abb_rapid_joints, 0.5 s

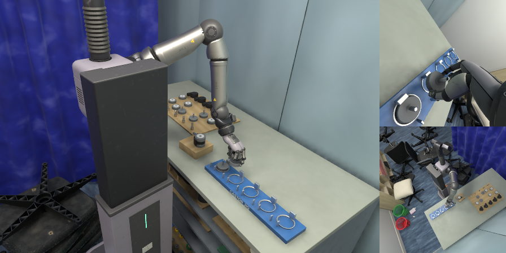R joints 39 136 25 120 40 24 13, -253 -372 96, 1 -1 -100, -100 3 -1, 29, tips 14 11 105, 13 67 105, 5 37 53, -8 36 47. Torso joints 808. Base. Camera -776 369 763, 63 -59 -51, -66 -75 4
MoveAbsJ [38.7,136.0,25.2,120.1,39.7,24.0,12.6], vmax, fine, tool0;
g_MoveTo 28.7;
Set_thumb [13.5,11.2,104.7];
Set_index [12.6,67.4,105.4];
Set_middle [5.5,37.5,52.6];
Set_ring [-8.3,35.6,47.3];
Set_torso [808.3];
Set_base [0.0,0.0,0.0];

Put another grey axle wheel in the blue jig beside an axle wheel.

MoveAbsJ [48.8,135.8,15.7,114.5,35.1,24.3,14.8], vmax, fine, tool0;
g_MoveTo 13.5;
Set_thumb [13.5,29.2,101.7];
Set_index [14.7,49.6,102.5];
Set_middle [5.5,37.5,52.5];
Set_ring [-8.3,35.2,47.2];
Set_base [0.0,0.1,0.0];
